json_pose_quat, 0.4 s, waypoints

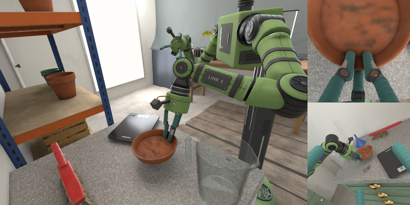R 396 25 1183, 40 91 -7, 92 -40 2, 102. L 428 408 937, 27 23 -93, 92 -36 18, 15. Camera 423 851 1264, 10 -91 -41, -99 -6 -9
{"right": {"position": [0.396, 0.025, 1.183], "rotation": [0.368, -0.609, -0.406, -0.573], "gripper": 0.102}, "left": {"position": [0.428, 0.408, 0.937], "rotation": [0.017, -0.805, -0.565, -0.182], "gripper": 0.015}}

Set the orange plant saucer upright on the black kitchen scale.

{"right": {"position": [0.395, 0.024, 1.183], "rotation": [0.369, -0.608, -0.406, -0.574]}, "left": {"position": [0.488, 0.317, 0.939], "rotation": [-0.026, -0.900, -0.382, -0.208], "gripper": 0.000}}
